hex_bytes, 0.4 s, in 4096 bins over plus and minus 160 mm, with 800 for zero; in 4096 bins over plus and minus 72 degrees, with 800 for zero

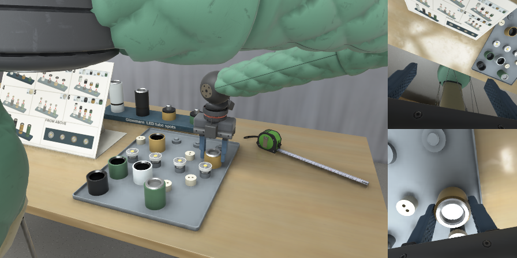R 63 475 826, 0 100 0, 94 0 -33, 51. L -438 29 852, 0 100 0, 99 0 -16, 110. Camera 511, 1 43 90, 100 -1 0

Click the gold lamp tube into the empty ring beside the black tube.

991669575800800800A327F88057FB800800800000
